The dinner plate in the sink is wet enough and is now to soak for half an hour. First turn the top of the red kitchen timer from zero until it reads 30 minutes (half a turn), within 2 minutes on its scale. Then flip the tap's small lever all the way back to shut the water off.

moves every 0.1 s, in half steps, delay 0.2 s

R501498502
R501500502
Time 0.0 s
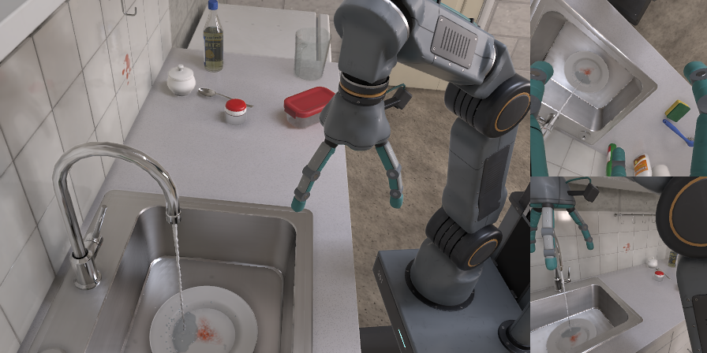C541 R539615383500600500511500401142t500418647i571541647m429541647e597595414

hold
Re508486504
Re513476508
Re517466510
R498500501e520460511
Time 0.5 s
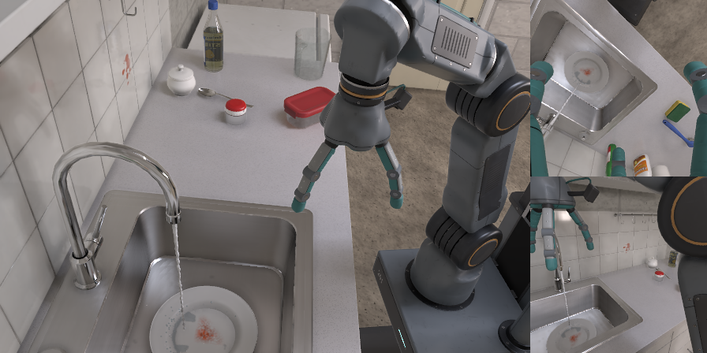C541 R539616383500600500511500401142t500418647i571541647m429541647e598594415

Re521454512
Re522450511
Re522446511
Re522444511
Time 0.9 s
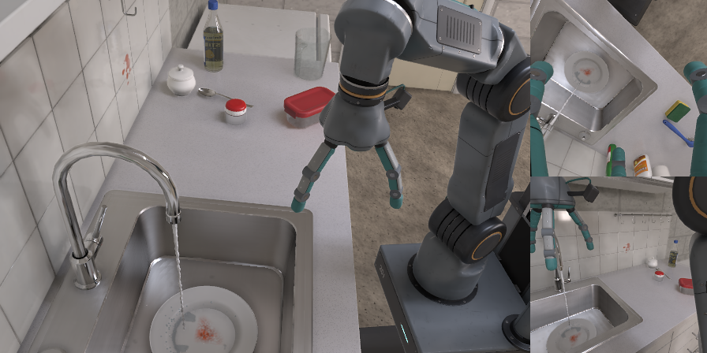C541 R538616383500600500511500401142t500418647i571541647m429541647e600588416

Re520442511
Re518442509
Re518442509
Re516442509
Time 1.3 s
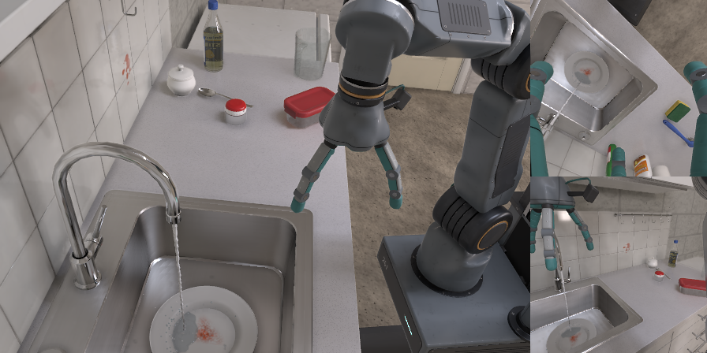C541 R538616383500600500511500401142t500418647i571541647m429541647e604579418

Re513442508
Re512442506
Re511442505
R501498502e508446504
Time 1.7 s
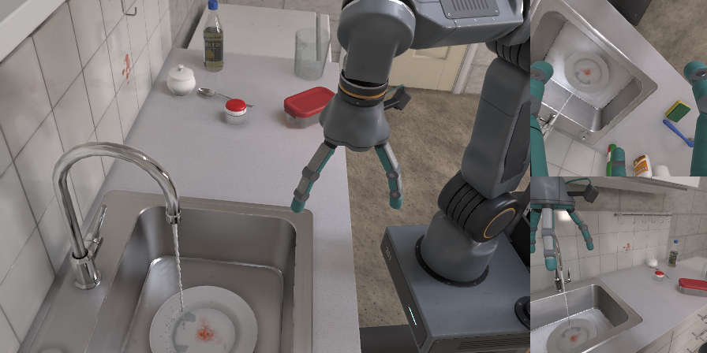C541 R538616383500600500511500401142t500418647i571541647m429541647e606569419

Re507452503
Re504458502
Re503466501
R499496503e501472502
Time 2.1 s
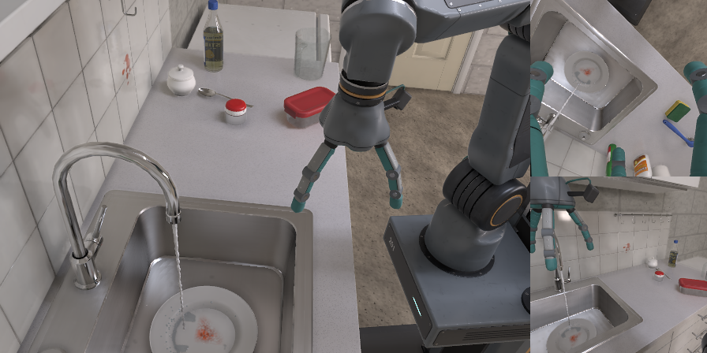C541 R539616383500600500511500401142t500418647i571541647m429541647e608560420

Re501480502
hold
hold
hold
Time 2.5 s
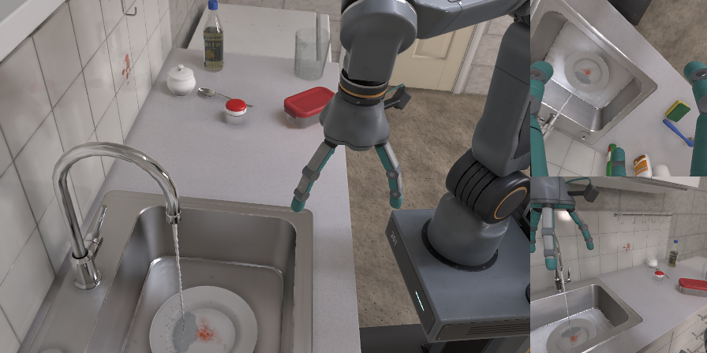C541 R538616383500600500511500401142t500418647i571541647m429541647e608555420

R501502512500502500500t500502500i498499500m502499500
R503508525500504500500t500512500i490494500m510494500
R504520551500510500500i490494500m510494500
R503528578500516500500t500510499i491495499m509495499
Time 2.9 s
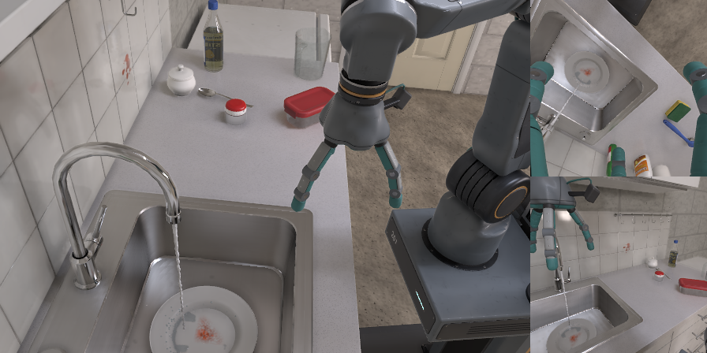C541 R539616384500600500510500401142t500420647i569540647m431540647e608555420

R501538604498522501500t500507499i491495499m509495499
R498544620500528500500t500506500i490495500m510495500
R497546629501534502500t500505500i495497500m504497500
R493546634501538502500t500506500i495497500m505497500
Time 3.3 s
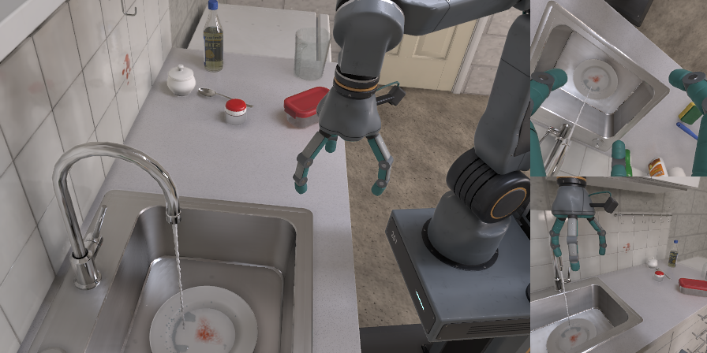C541 R539621397500600499501499400114t500434646i556532646m444532646e612554424

R490544636501540502500t500505500i500499500m501500500
R487544636501542502500t500505501i487492500m513492500
R484544635501544502500t500501500i498499500m502499500
R481542635501548502500t500502500i495497500m505497500
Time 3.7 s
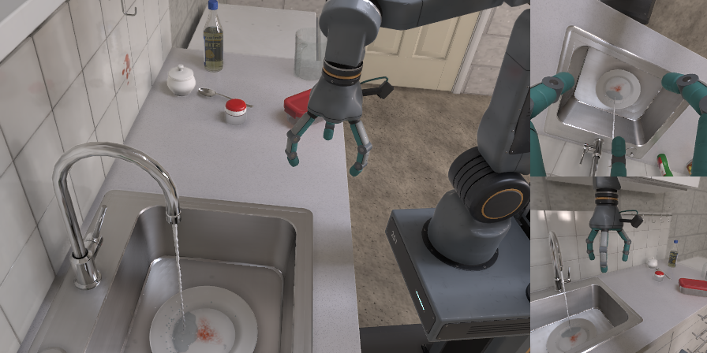C541 R537629419499600499480499402102t500440646i551529647m449529647e615553427

R477540632501548502500i504503500m496503500
R476538631503548501500
R474538628503548501500
R473536626501550502500i502501500
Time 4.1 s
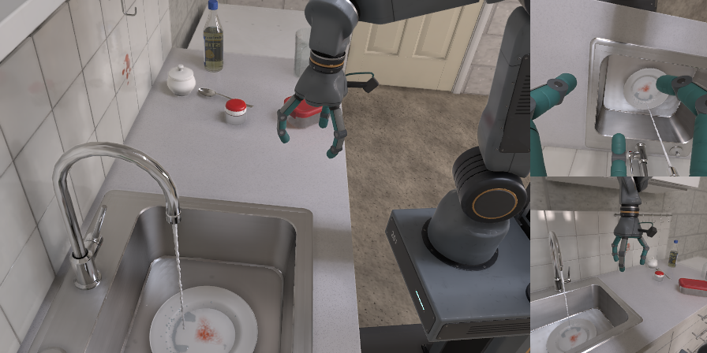C541 R534636441498600499455498411094t500443647i547527647m453527647e612554429

R471536623501550502500m499500500
R471536623501550502500
R469536621501548502500
R469536621501548502500
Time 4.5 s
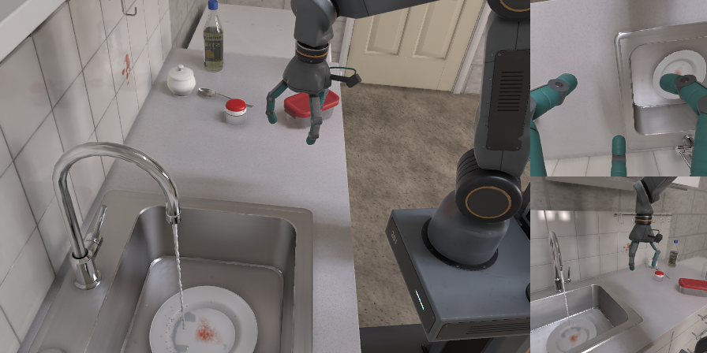C541 R530642461498600499431498427097t500443647i549528647m451528647e603555435

R468536619501548502500
R467536620503550501500
R465536622503550501500
R462538624501548502500
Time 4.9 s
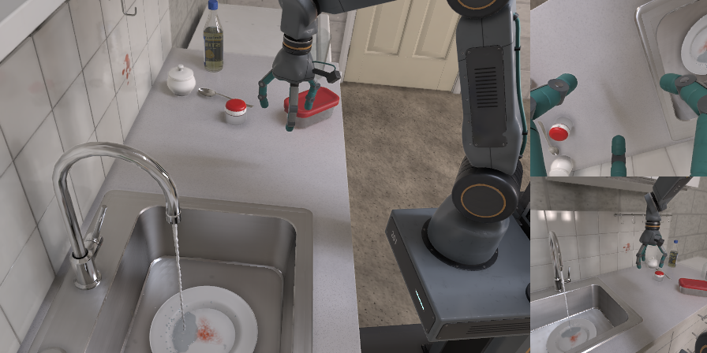C541 R524648481497600500414498449097t500443647i549528647m451528647e593559444

R460538625502548503500
R458540626502548503500
R457542627501546502500
R454544627501544502500
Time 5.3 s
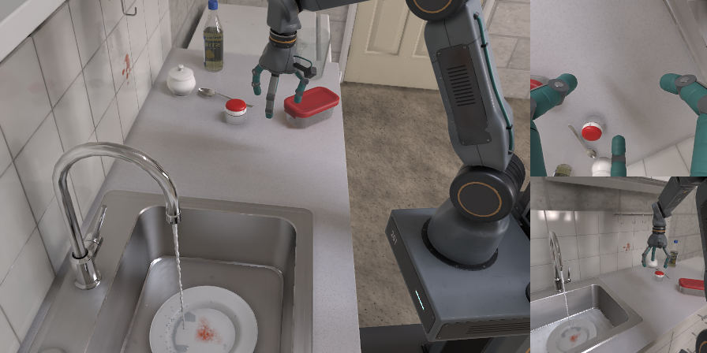C541 R518655502497600501403497475097t500443647i549528647m451528647e582567456

R453546625501542502500
R451548622501540502500
R450552617501536502500
R450554610501532502500
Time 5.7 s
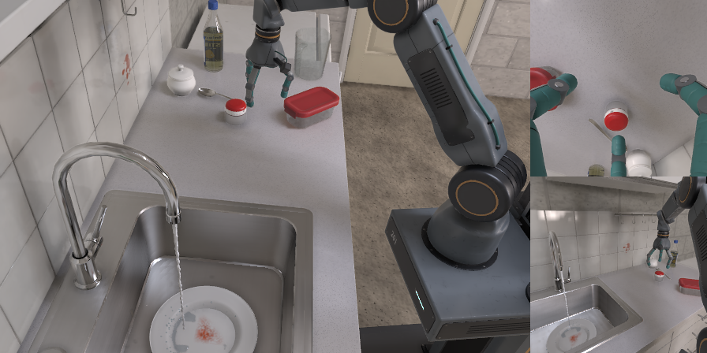C541 R510662523497600502400497501097t500443647i549528647m451528647e572579471

R453554593502526503500
R459550575502520503500
R469540550502514503500
R480528531501510502500
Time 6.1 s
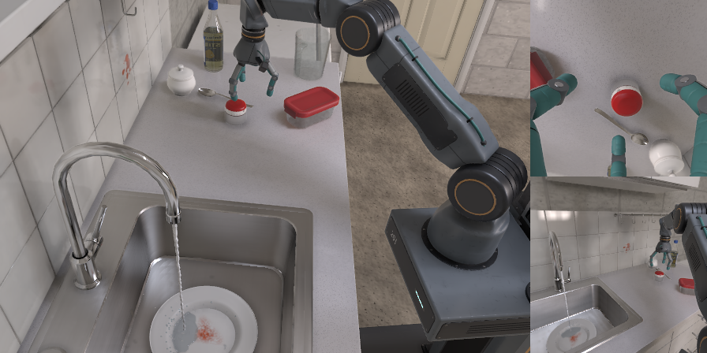C541 R502672541497600502402497518097t500443647i549528647m451528647e562599485

R490514514
R496506505
hold
hold
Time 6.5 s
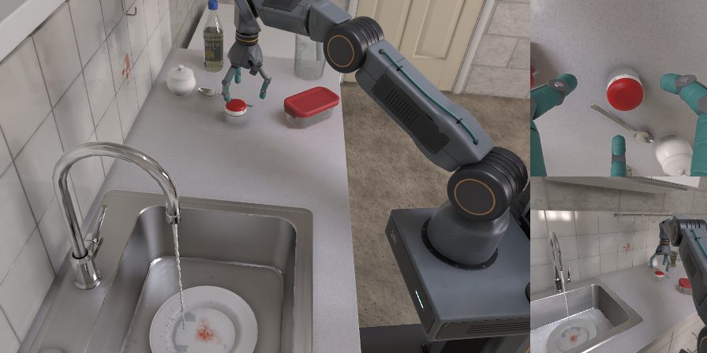C541 R498676546496600503403496524097t500443647i549528647m451528647e558611490

hold
hold
hold
R501494497
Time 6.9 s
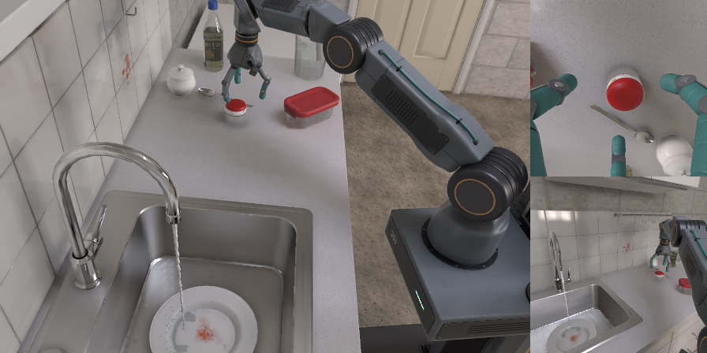C541 R498677546496600503403496524097t500443647i549528647m451528647e558612490

hold
hold
R502496499
hold
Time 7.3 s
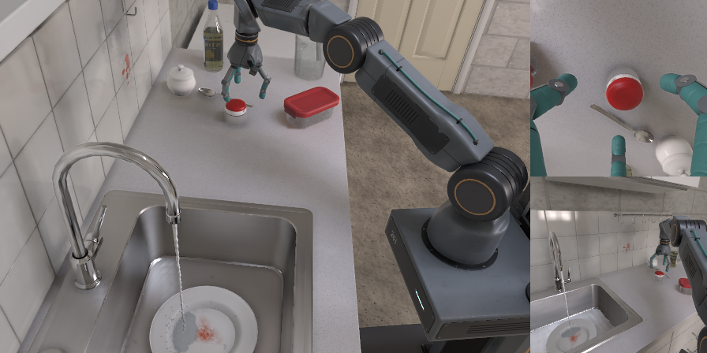C541 R498676546496600503403496524097t500443647i549528647m451528647e558612490

hold
R497502502
R493508507t500501500i499499500m501499500
R487522514i499500500m501500500
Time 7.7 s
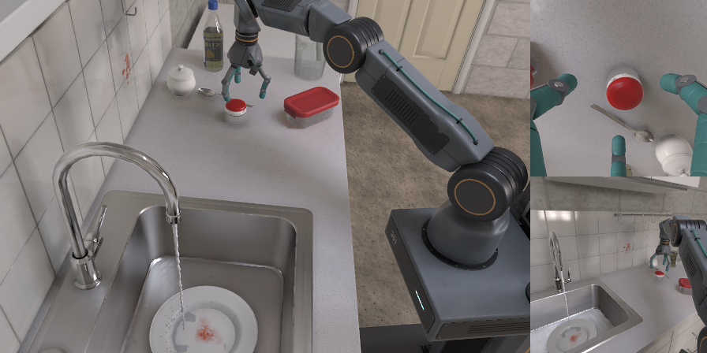C541 R498676546496600503403496524097t500443647i549528647m451528647e558612490

R483534517t500505500i496498500m504498500
R483548517501500502500i496498500m504498500
R486554515i496498500m504498500
R490554510t500502500i496498500m504498500
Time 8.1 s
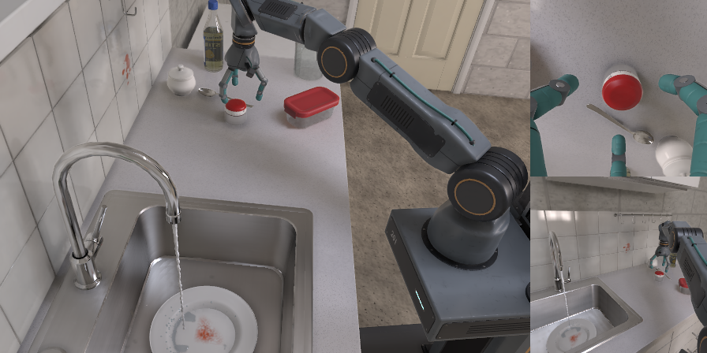C541 R496680549496600503403496524093t500446647i547527647m453527647e556619492

R495548506t500502500i496497500m504497500
R497538502t500504500i496497500m504497500
R500524500t500505500i496498500m504498500
R502514499t500501500i499500500m501500500
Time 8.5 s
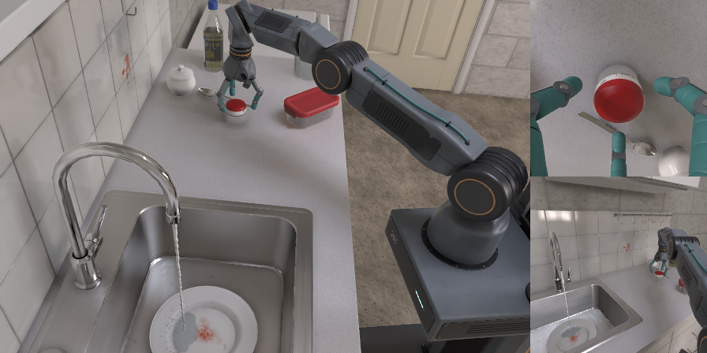C541 R494689550496600503403495524083t500449647i543525647m457525647e554627494

R502504499t500509499i488493498m512493498
Rt500501500i499499500m501499500
Rt500510499i488493498m512493498
Rt500521495i476486492m524486492
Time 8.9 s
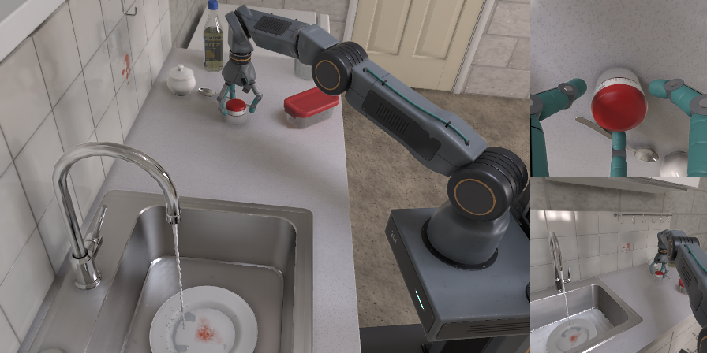C541 R494692550496600503403495524068t500456646i536521646m464521646e554628494

Rt500533489i463479482m537479482
Rt500531487i462479478m538479478
hold
hold
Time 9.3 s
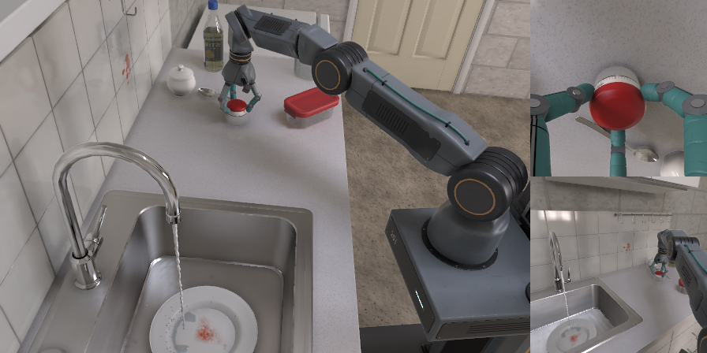C541 R494692550496600503403495524055t500464645i531517645m469517645e554628494

R500506500t500529488
R500516500500502500500
R500516500500514500500
R500516500500532500500
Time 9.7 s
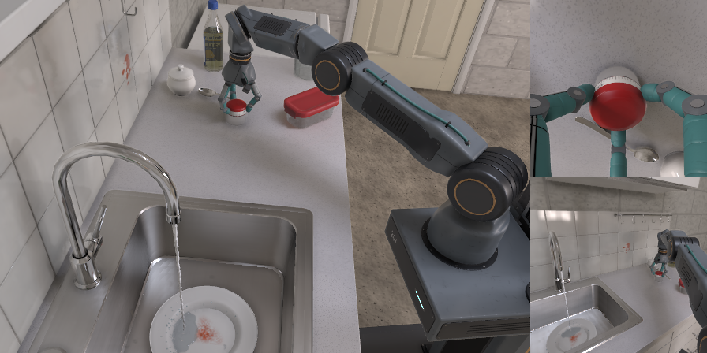C541 R494692551496600504403495524054t500464645i530517645m469517645e554628494

R500516500498560501500
R500516500495588503500
R500516500493610505500
R500516500493624505500
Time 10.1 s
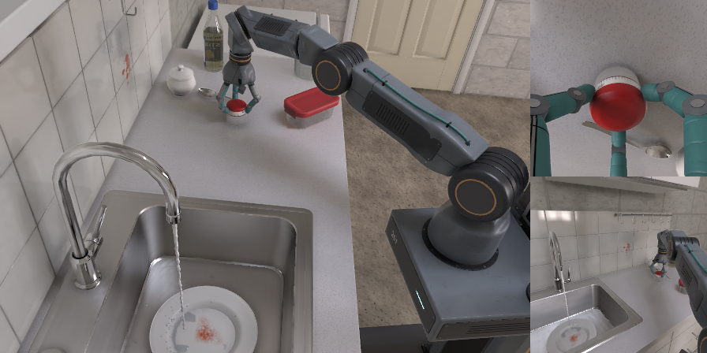C541 R494692551496600504410494544054t500465645i531517645m470518645e554628494

R500516500493632505500
R501516502495636506500t500528489i462481478
R501514502493636507500
R501514502493636507500
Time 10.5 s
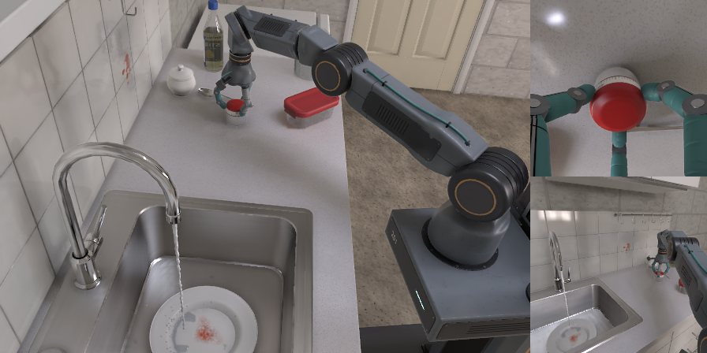C541 R494692551496600504459494591054t500465645i531517645m470518645e554628494

R501514502493636507500
R500516500493636507500i460482478m535478481
R500516500493636507500
R500516500493636507500
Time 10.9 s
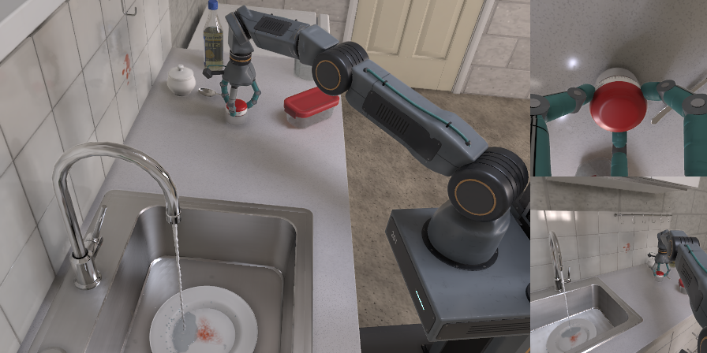C541 R494692551496600504535497594054t500464645i532516645m471518644e554628494

R500516500495636506500t500529488i462480478
R500516500495634506500
R498516501495626506500
R498516501495616506500
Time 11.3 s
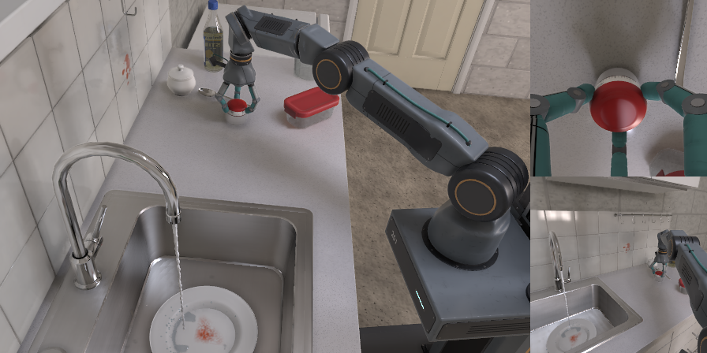C541 R495692550496600504590501543054t500464645i532515645m471518644e554627494

R498516501495594506500
R498516501496570505500
R498516501498542504500
hold
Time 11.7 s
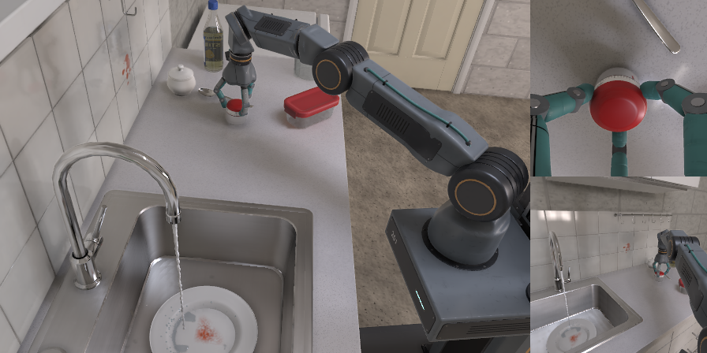C541 R495692550496600504598504483054t500463645i532515645m472518644e554627494

hold
hold
hold
R498506501
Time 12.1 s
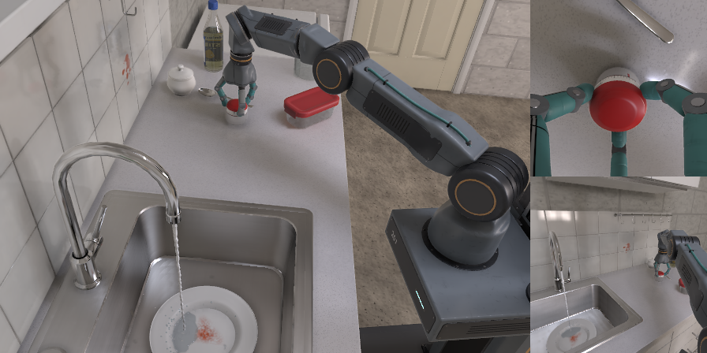C541 R495692550496600504595505470054t500463645i532515645m471517644e554627494

R500496500t500523492i470486487m527484488
Rt500508498i489495497m510494497
R498496501t500499500i501500500m499500500
Rt500497500i502501500m498501500
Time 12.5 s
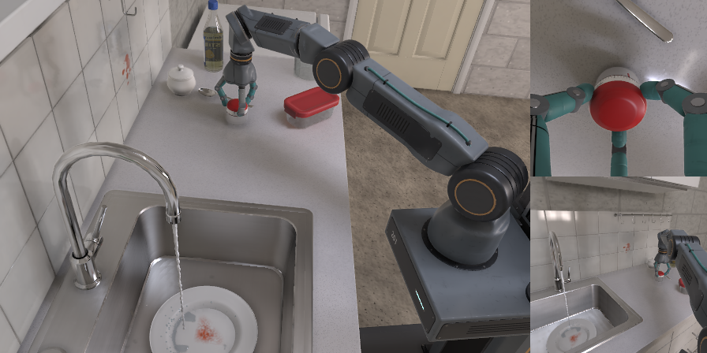C541 R495692550496600503595504470055t500463645i532515645m471518644e554627494

Rt500495500i503502500m497502500
Rt500494500i505505500m494503501
Rt500495501i504505501m494503502
R502498499t500498501
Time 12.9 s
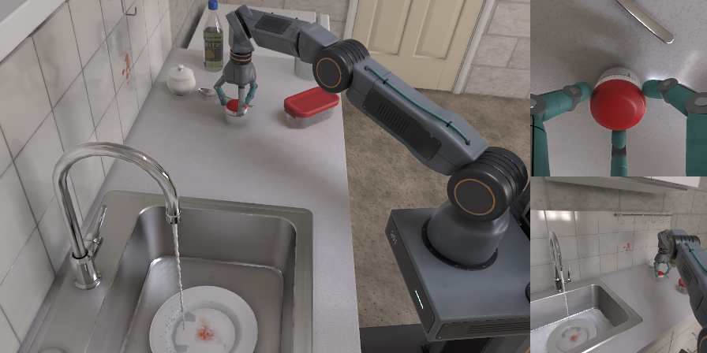C541 R495692550496600504595505470062t500459646i535517645m468519644e554626494

R502496499i501502501m497501501
R502486496
R504472492t500505500i495498500m504498500
R507448478
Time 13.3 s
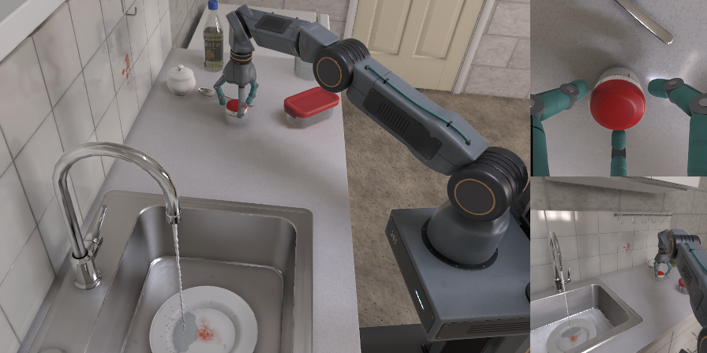C541 R495692550496600504595505470072t500455647i539521646m462522646e554626494

R507426461t500505500
R503416430501498502500t500505500i496498500m504498500
R497420400502494503500t500505500i496498500m504498500
R490432376503486508500t500505500i496498500m504498500
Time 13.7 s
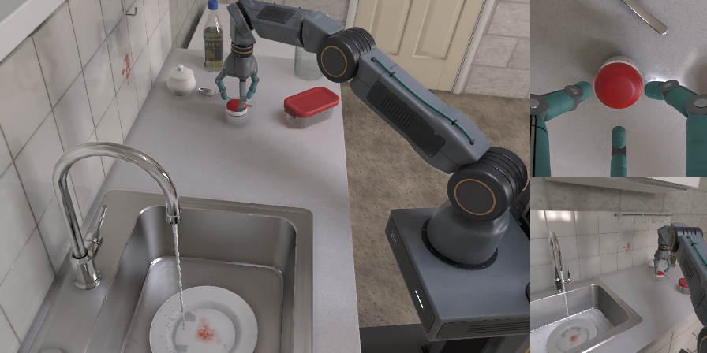C541 R495683547495600504595505470063t500460647i534519646m466520646e555618491

R484446365502480510500t500505500i496498500m504498500
R478460359503474515500t500505500i496498500m503498500
R474470357503472518500t500505500i496498500m503498500
R470476355504468519500t500505500i496498500m503498500
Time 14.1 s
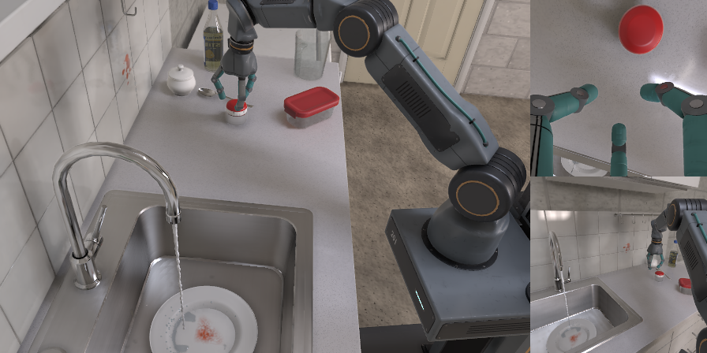C541 R493673527491599505597510478051t500467647i530517646m471517646e559596479

R467480357504466519500t500505500i496498500m503498500
R465484359505462521500t500505500i496498500m503498500
R461488359504460524500t500505500i496498500m503498500
R459490360504458524500t500505500i497498500m503498500
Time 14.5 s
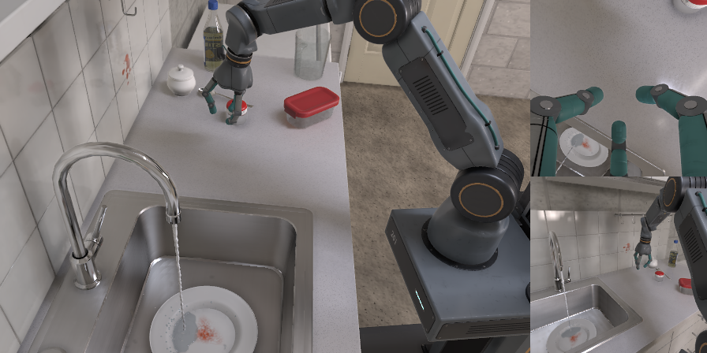C541 R487669503479598505598521496041t500473647i525515646m474515646e564582464

R458492361505458525500t500505500i497498500m503498500
R456496363505458525500t500505500i497498500m498501500
R454496364505458525500t500505500i496498500
R452498363505458525500t500505500i496498500
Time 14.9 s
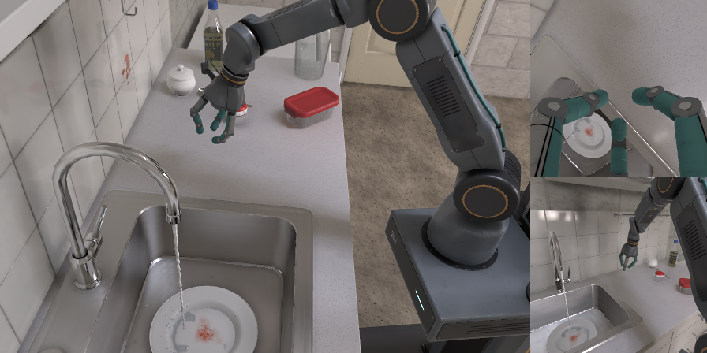C541 R480667480465594501592534520031t500480647i521512646m477513646e567575453

R450500364504458524500t500505500i496498500
R447502367504458524500t500505500i496498500
R443502369504460524500t500505500i496498500
R439504370504462524500t500505500i496498500
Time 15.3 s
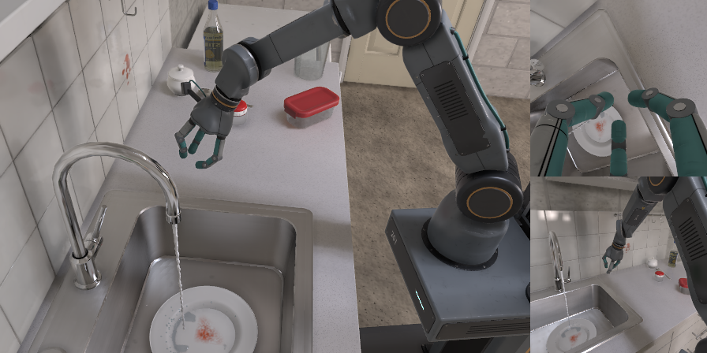C541 R471667457453588494579545542026t500486647i517510646m474515646e567572444

R436506372503464522500t500505500i496498500
R432506374502468520500t500505500i496497500
R431506382503472518500t500505500i496497500
R432508399502478513500i496497500
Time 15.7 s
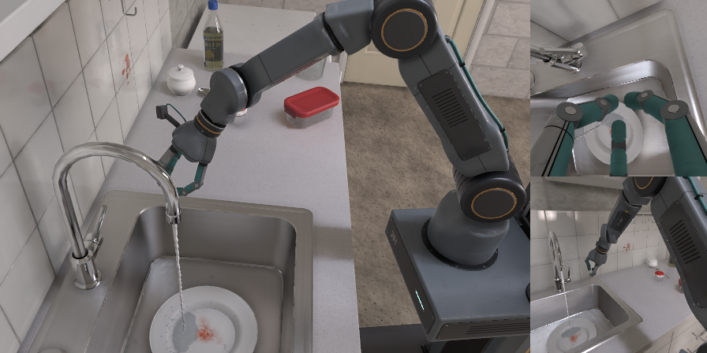C541 R461668435444582486561552559019t500492647i512508646m474515646e563574437

R439508418501482512500i496498500
R451506444500488507500i495497500
R468504464499492506500i495497499
R483502483t500502499i498498498m501500500
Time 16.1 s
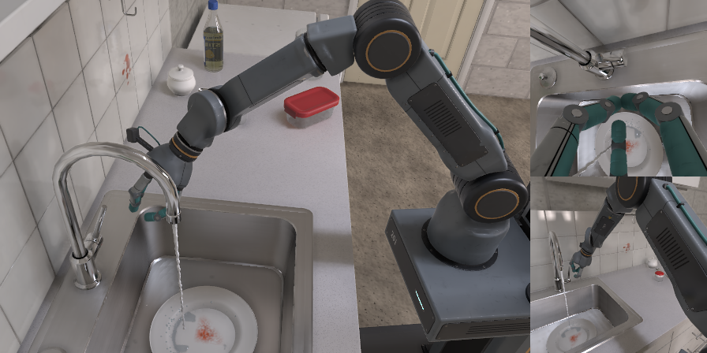C541 R450670419441578479549556567014t500495647i509506647m474515646e556580430

Rt500504497i495497496m504497499
R499498498t500501499i495497499m503498500
Rm503498501
Rm503498501
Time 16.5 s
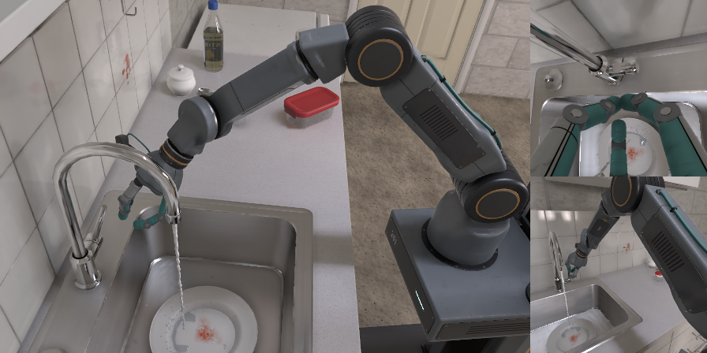C541 R446670415440577478547557568011t500496646i508505647m476514646e553583429

Rm504498501
Rm505497499
Rm505497499
R502500503m505497499
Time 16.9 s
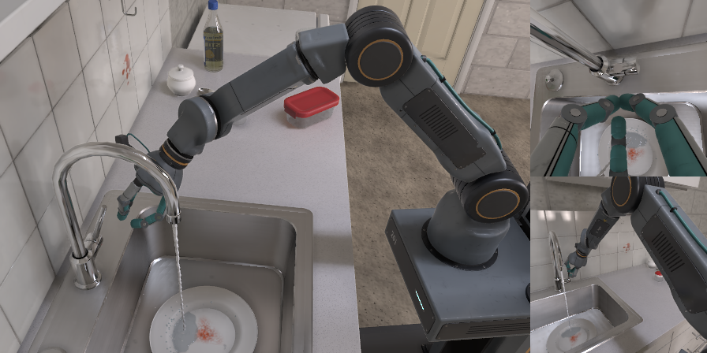C541 R446670415440577478547557568009t500494647i507504648m480512647e552583429

Rm504498500
Ri497498498m503498500
Rt500501499m503498500
R501498502m504498500
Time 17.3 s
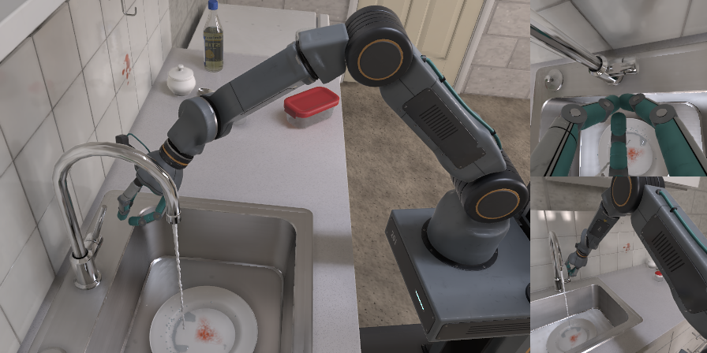C541 R446670415440577478547557568005t500494647i507504648m485509646e552583429

hold
Rm504498500
R498498501m504498500
R492498503m504498500
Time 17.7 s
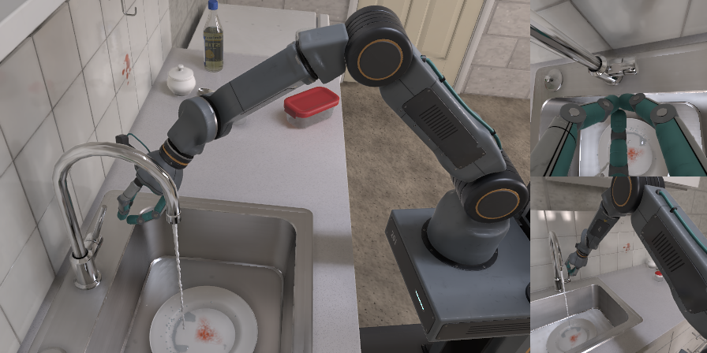C541 R446670416440577478547557568003t500494647i507504648m488507646e552583429

R482500505m504498500
R469500507m504497500
R460500508t500500499i497499498m503498499
R454498507t500504498i493497496m505497497
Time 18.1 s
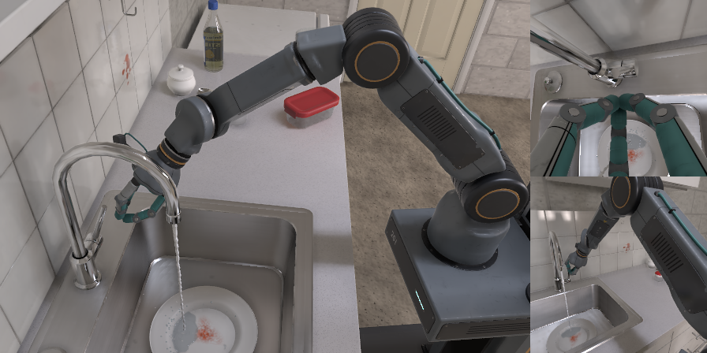C541 R445670416440577477547557568000t500493647i507504648m492505647e551584429

R453498506
R453496506t500505498
R453496506t500515491i479489486m518489487
R456498506t500525482i467481470m530482472
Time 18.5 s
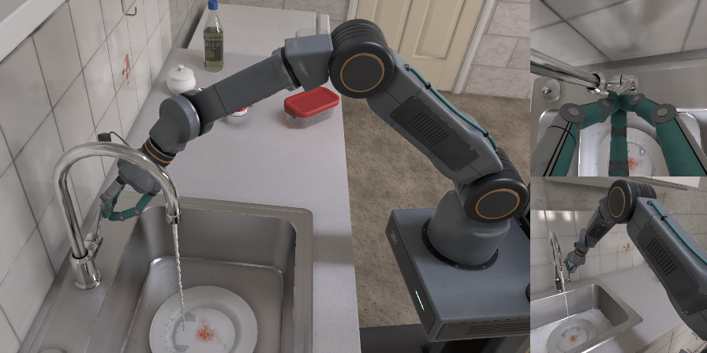C541 R437671417440577477547557568000t500494646i507504647m493505647e547589430

R463498506t500531475i462477459m536479462
R473498507t500531476i463477460m535479463
R482498505
hold
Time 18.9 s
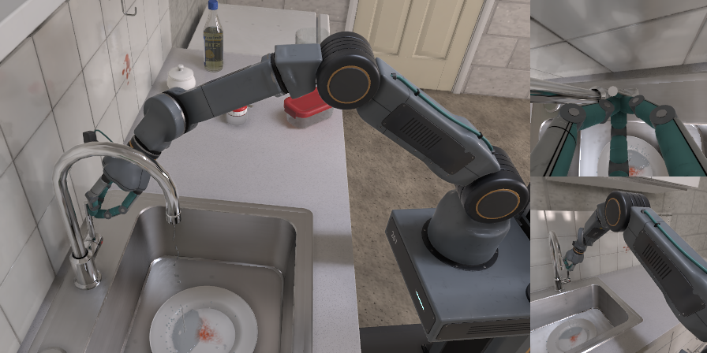C541 R431670417440577477547557568000t500496645i504505646m494504646e543595430

Rt500529478
hold
hold
R498498508
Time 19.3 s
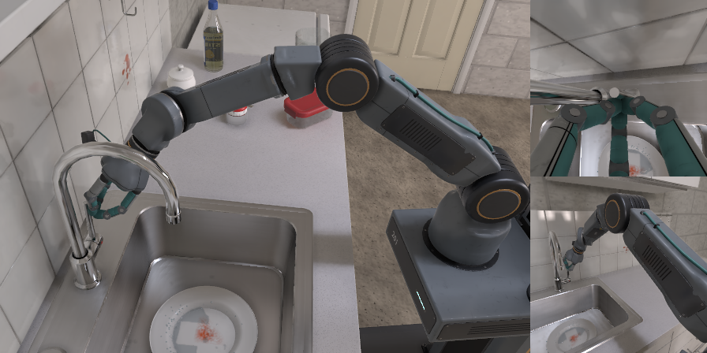C541 R431670417441577477547556568000t500497645i504506646m494504646e542596430

R513496508t500528478i465476461m535479464
R544490511t500519486i474481474m526484476
R576480511t500500496i494494492m506496493
R598468512t500485501i511504500m490505501
